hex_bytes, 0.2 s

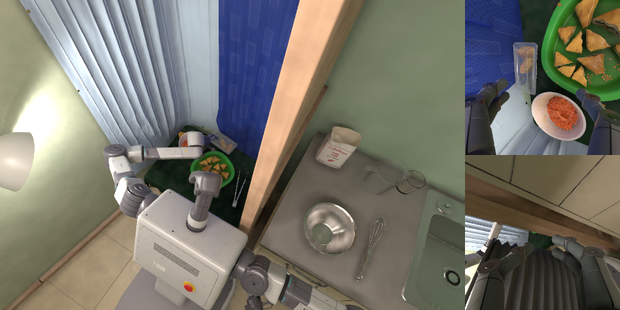R 145 1385 115, -14 32 94, 46 86 -22, 30, tips 0 -24 145, 12 23 147, -12 23 146. L -67 1449 834, 26 90 35, -55 44 -72, 108, tips 0 63 145, 12 -62 146, -12 -61 146. Camera 1605, 4 88 47, 100 -5 0

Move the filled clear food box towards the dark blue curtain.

done
